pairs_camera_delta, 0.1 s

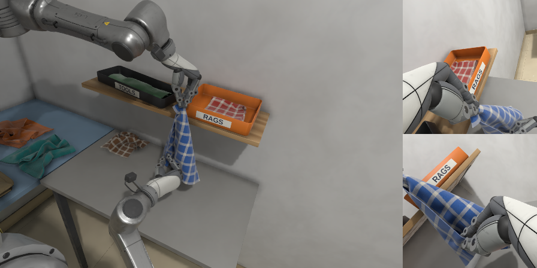R -114 83 756, -18 -52 83, 98 0 22, 0, tips 17 42 135, 26 53 135, 6 52 136, -11 51 131. L -52 -93 668, -14 83 55, -89 13 -43, 0, tips 17 -43 134, 24 -51 135, 7 -54 135, -12 -52 131. Base. Camera 752, 13 -81 -57

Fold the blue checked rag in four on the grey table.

R: rotation rx=-0.1 ry=+0.0 rz=+0.0 thumb thumb_x=+3 thumb_y=+27 thumb_z=-10 index index_x=-4 index_y=-11 index_z=-5 middle middle_x=+0 middle_y=-8 middle_z=-4 ring ring_x=+0 ring_y=+1 ring_z=+0 | L: position x=+0 y=+0 z=+0 grip=+1 thumb thumb_x=+2 thumb_y=-21 thumb_z=-9 index index_x=-3 index_y=+12 index_z=-5 middle middle_x=-1 middle_y=+7 middle_z=-3 ring ring_x=+0 ring_y=+0 ring_z=+0
